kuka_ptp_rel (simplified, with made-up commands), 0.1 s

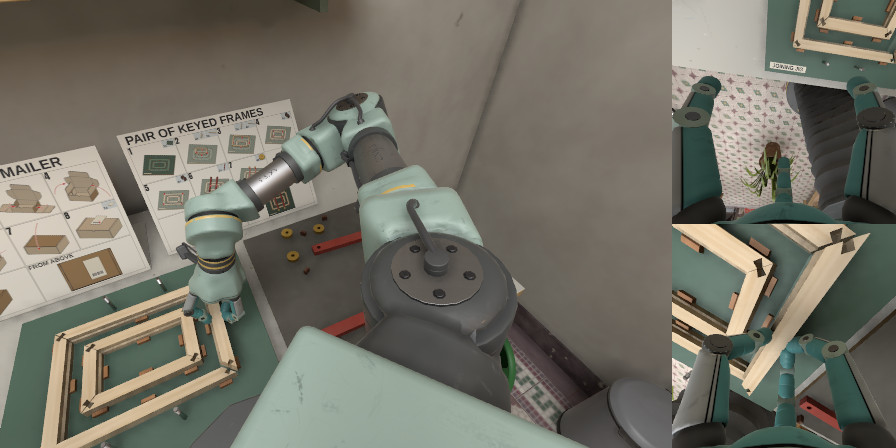R joints 81 65 -104 125 -129 74 -9, 397 -273 57, 12 17 -98, -60 -77 -21, 12, tips 0 -23 145, 5 8 142, -5 8 141. L joints 108 27 -93 108 -109 110 -45, 443 84 280, 0 0 -100, 0 -100 0, 142, tips 0 82 147, 71 -41 147, -71 -41 147. Torso joints 440. Base. Head -65 44. Camera 59 -77 619, 30 -65 -70, -91 -42 0

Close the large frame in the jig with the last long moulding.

R: PTP_REL {A1 -0.31, A2 -0.24, A3 -0.02, A4 -0.14, A5 -0.31, A6 -0.17, A7 0.38}
R: GRIP(14.7)
